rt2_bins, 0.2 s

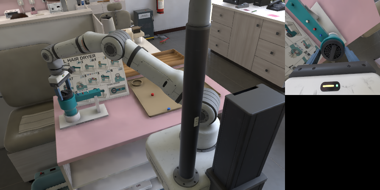R 573 482 181, -1 -1 -100, -81 59 0, 80. Base. Camera -456 427 771, 78 -28 -56, -38 -92 -6

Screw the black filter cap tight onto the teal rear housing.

0 127 127 128 129 127 128 49 128 128 128
